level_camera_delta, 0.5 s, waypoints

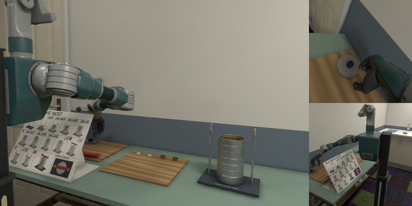R -379 338 1363, -2 100 0, -12 0 99, 46, tips 15 17 124, 21 77 126, 4 77 125, -12 78 121, -28 79 109. Base. Camera 416, 0 10 100, 100 -2 0

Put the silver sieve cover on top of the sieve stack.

R452514534501495501499t500500499i500500500m500500500r500501500l500500500 B500500500
